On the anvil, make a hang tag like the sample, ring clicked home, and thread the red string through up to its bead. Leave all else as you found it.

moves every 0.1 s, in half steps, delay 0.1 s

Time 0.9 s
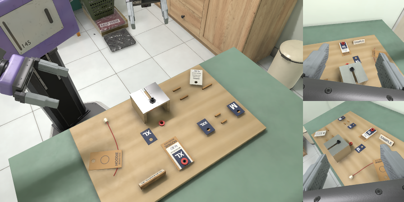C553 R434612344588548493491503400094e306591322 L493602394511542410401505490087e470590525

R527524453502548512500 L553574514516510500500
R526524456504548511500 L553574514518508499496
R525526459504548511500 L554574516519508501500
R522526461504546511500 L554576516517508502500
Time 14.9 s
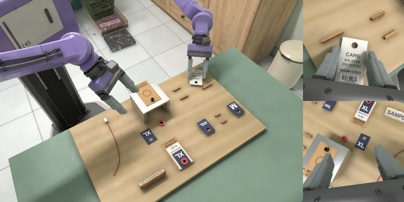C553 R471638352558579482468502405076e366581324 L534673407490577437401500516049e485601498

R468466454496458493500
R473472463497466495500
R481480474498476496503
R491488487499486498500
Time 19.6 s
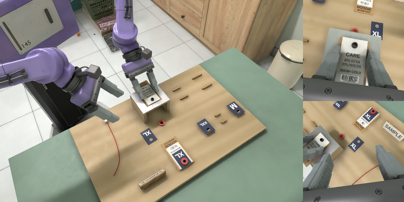C553 R466633345564576496494500400079e352584318 L487656374532577445414500449060e466557466

R532534501500474500500
R542544502500464500500
R548552501500458500500 L500494500
R550552500500456500500 L499486503
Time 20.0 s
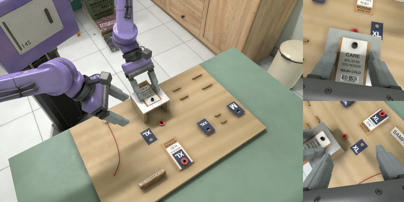C553 R473640345563577509513500401079e357590318 L487656373532577445414500449058e466557466

R550552500500456500500 L504480516500502500500
R550552500500456500500 L511480533500508500496
R548550501499458498500 L523478558500514500500
R546548500499460498500 L531480581500518500493e484472575
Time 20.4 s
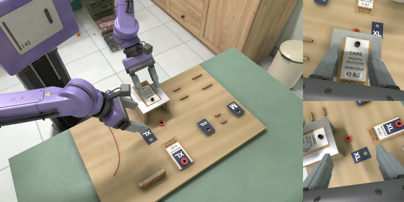C553 R482649345558577525539501408079e367598320 L488652378530577444412500452054e465554472

R537538500499468498500 L535482597500522500500e470466571
R525526500499476498500 L535488602500522500493e452456546
R512514500 L535492602499522498500e443454520
L534496595499520498500e446460505
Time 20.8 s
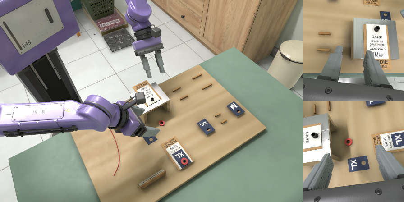C553 R487655345554577534554500416079e374604324 L495650396523577440406500465040e458548482

R499502498 L526500577500516500500e462474500
R499500498500500500500 L519502556503512501500e479486500
L512502530e491494500
L507500512502502499497e497498499
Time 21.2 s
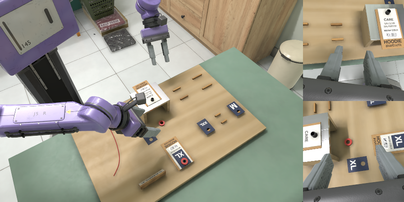C553 R487655345554577535554500416079e374604324 L499650407517577438404500473040e453544483

L501500502
R500500500 L499500498500500500500
hold
L500500500
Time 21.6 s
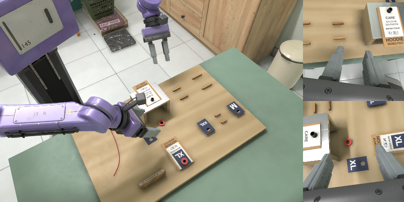C553 R487655345554577535554500416079e374604324 L499650407518577438404500473037e453544483

hold
hold
hold
R500514500500500500496
R500532500500500500490
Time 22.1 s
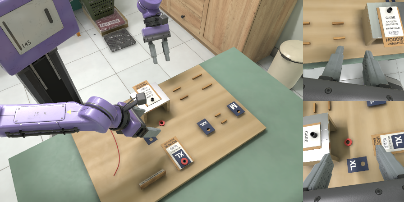C553 R487655345554577535554500416078e374605324 L499650407518577438404500473037e453544483

R500558500
R500574500500500500497
R498580501
R498572501
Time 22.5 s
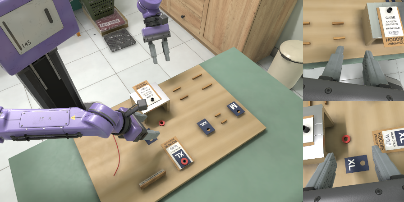C553 R487666345554577535554500416066e375610325 L499650407518577438404500473037e453544483

R499552498
R500532500
hold
hold
